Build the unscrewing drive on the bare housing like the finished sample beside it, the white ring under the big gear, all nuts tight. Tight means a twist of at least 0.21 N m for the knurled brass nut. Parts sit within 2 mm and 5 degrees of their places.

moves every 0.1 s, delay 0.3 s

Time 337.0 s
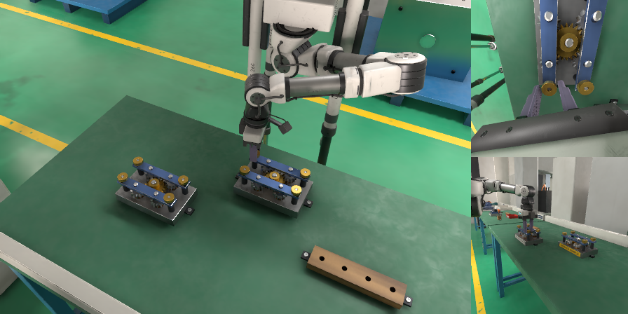C547 R510703438500600500474500404034e601634444

R500500500500444500500
R500500500500444500500e501500500
R501500500500444500500e502501501
R500500500500445500500e500501500
R500500500500444500500e500503499
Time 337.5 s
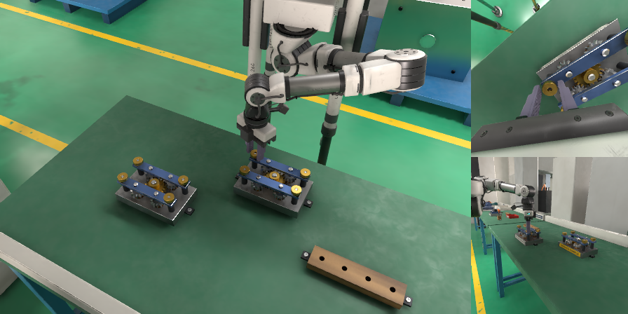C547 R510703439500600500573500431034e601633444

R500499500500444500500
R500500500500444500500e500500500
R500500500500444499500e499500499
R499500500500444500500
R500500499500448500500e497485505
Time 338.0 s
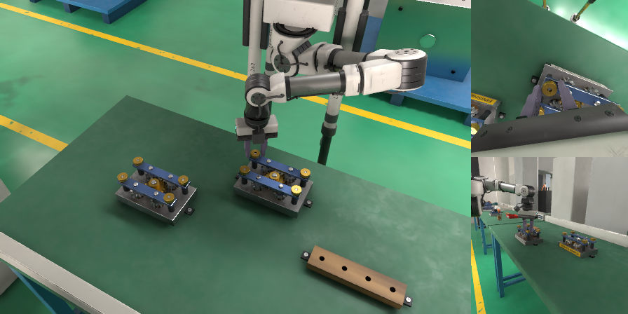C547 R511702439499600500598501522034e601633444

R501500500500466500500
R500500500500486500500
hold
R500500500500500500486
hold
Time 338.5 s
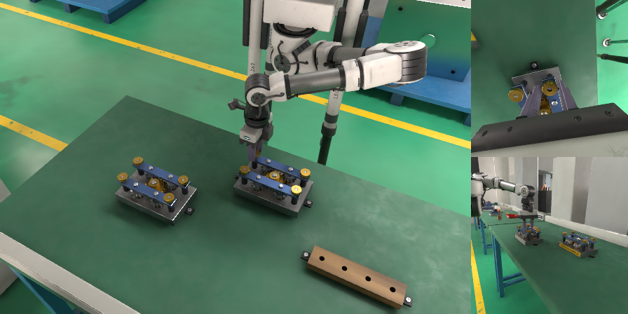C547 R511702438500600500547500589034e600629446

hold
hold
hold
R499500500
hold
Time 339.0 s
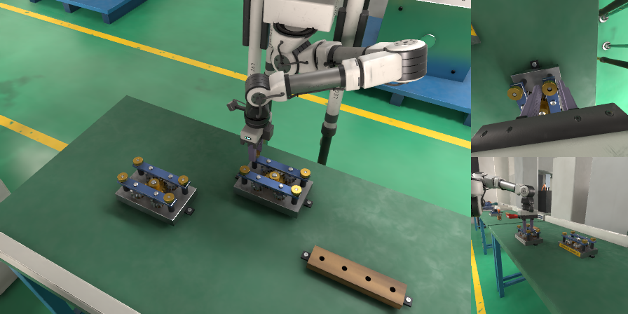C547 R511703438500600500544500590029e600628446

hold
R499500500500523500490
R499500500500545500500
R499500500500557500500e503523492
R499500500500557500500
R499500500500558500500
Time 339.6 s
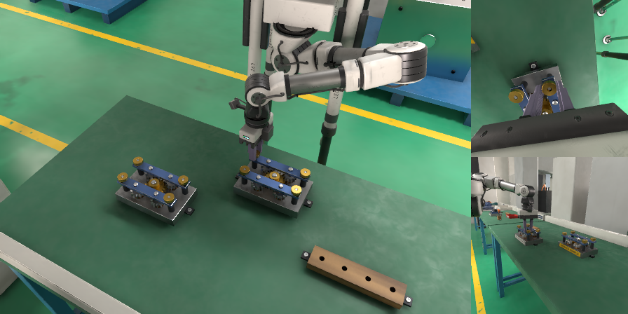C547 R511703438500600500553500585026e600629445

R499500500500558500500e503522493
R500500500500558500500
R500500500500558500500
R500500500500558500500
R500500500500557500500e498523494
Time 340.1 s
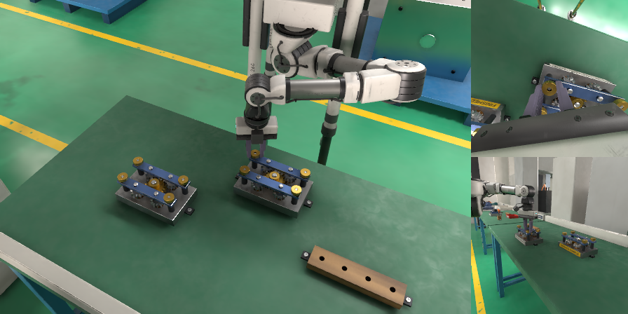C547 R511703438500600500600500503026e601640442

R500500500500557500500
R500500500500557500500
R500499500500557500500
R500499500500557500500
R500499500500558500500
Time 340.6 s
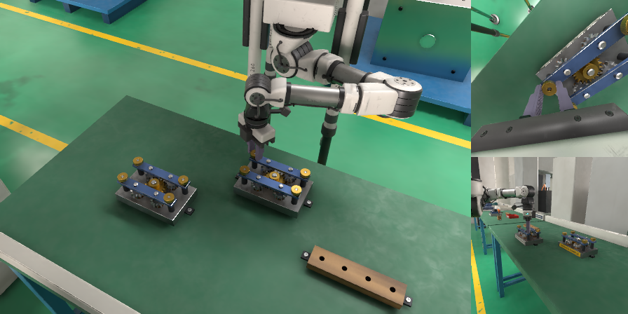C547 R511703438500600500556500417026e601651439

R500499500500558500500e501500500
R500499500500557500500e501495501
R500499500500557500500
R500499499500557500500e500499500
R500499499500557500500e501494501
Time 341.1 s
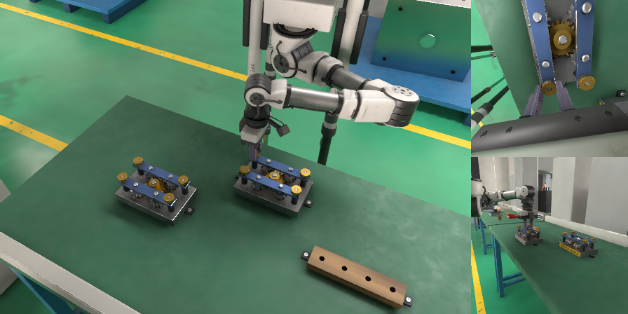C547 R511703439500600500451500413026e601657438

R500499499500557500500
R500499499500558500500e500504499
R500499499500558500500e499495500
R500499499500557500500
R499499499500557500500
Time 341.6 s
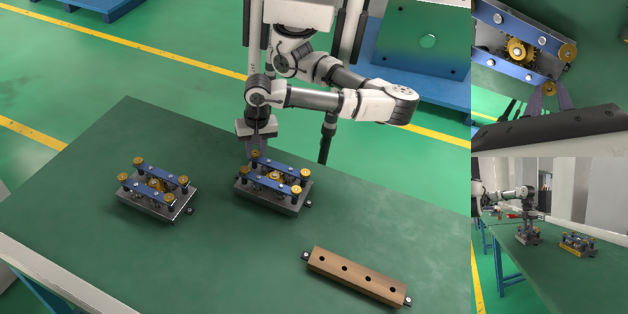C547 R511703439500600500401500484026e601656438

R499499499500557500500
R499499499500557501500e499508499
R499499499500554501510e501493502
R499499499500535501508
R499499500500514501500
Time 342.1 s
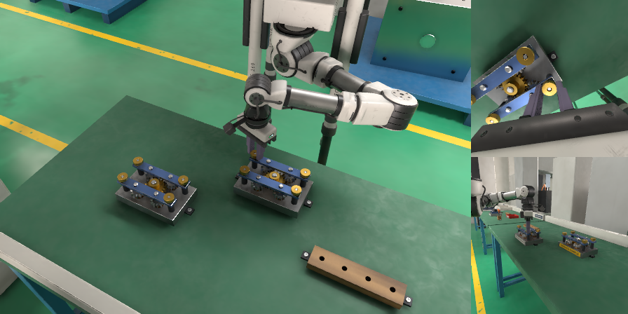C547 R511703439500600500433500574026e600659437

hold
R500500500500499500500
R500501500500492500500
R500501500500483500500
R500501500500467500500
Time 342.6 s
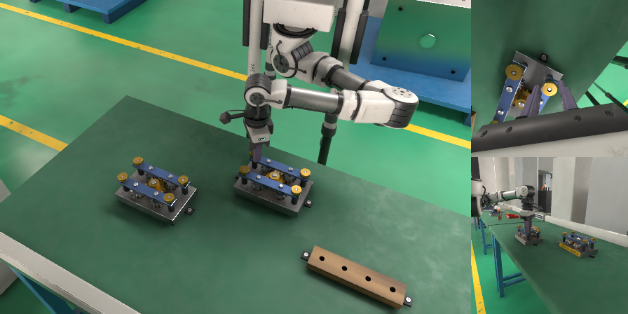C547 R510703438500600500478500598034e601658437

R500500500500453500500
R500500500500446500500
R500500500500444500500e503479505
R500500500500444500500
R500500500500444500500
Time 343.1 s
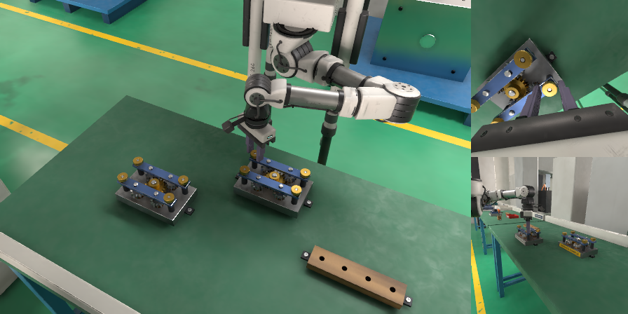C547 R510703438500600500440500580034e601654438

R500500500500444500500
R500500500500444500500
R500499500500444500500
R501500500500444500500
R500500500500444501500
